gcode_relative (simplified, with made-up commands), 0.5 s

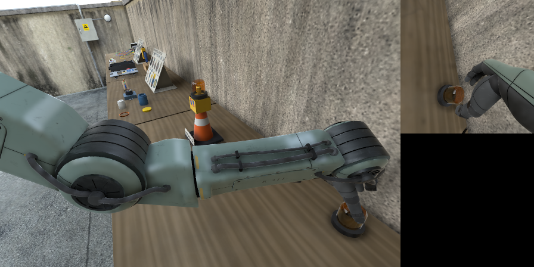R 855 -40 93, 33 -27 -91, 64 76 0, 72, tips 19 10 149, 30 101 150, 8 102 150, -13 48 80. Base. Camera 465 -261 503, 14 83 -53, 97 -22 -9

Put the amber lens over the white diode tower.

G91 G1 X1.4 Y0.0 Z-23.5 A-0.4 B0.2 C0.0 S61.8
M100 (thumb) -0.1 5.4 0.0
M100 (index) 0.0 -5.4 0.0
M100 (middle) 0.0 -5.2 0.0
